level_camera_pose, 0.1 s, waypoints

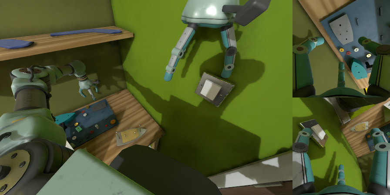R 117 124 244, 0 100 0, -91 0 42, 142, tips 0 -82 147, 71 41 147, -71 41 147. L -440 529 571, 0 100 0, 63 0 -77, 93, tips 0 54 147, 47 -27 146, -47 -27 147. Base. Camera 679, -1 70 71, 100 1 0
R529531311500600500409500542142t500500500i500500500m500500500 L390632393500600500563500423093t500500500i500500500m500500500 B500500500

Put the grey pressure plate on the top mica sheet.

L390637393500600500563500422092
